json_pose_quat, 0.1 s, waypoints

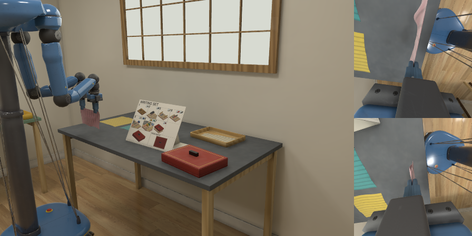R 399 -87 196, 0 1 -100, -100 0 0, 2. L 399 89 197, -1 -1 -100, -100 0 1, 2. Base. Camera -686 -1899 654, 70 67 -25, 69 -73 -2
{"right": {"position": [0.399, -0.087, 0.196], "rotation": [0.001, -0.707, 0.707, 0.003], "gripper": 0.002}, "left": {"position": [0.399, 0.089, 0.197], "rotation": [0.005, 0.707, -0.707, 0.001], "gripper": 0.002}, "base": [0.000, 0.000, 0.000]}

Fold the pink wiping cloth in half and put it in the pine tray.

{"right": {"position": [0.400, -0.088, 0.196], "rotation": [-0.004, -0.706, 0.708, 0.000], "gripper": 0.000}, "left": {"position": [0.399, 0.089, 0.196], "rotation": [-0.001, 0.708, -0.706, 0.003], "gripper": 0.000}, "base": [-0.001, -0.061, 0.004]}
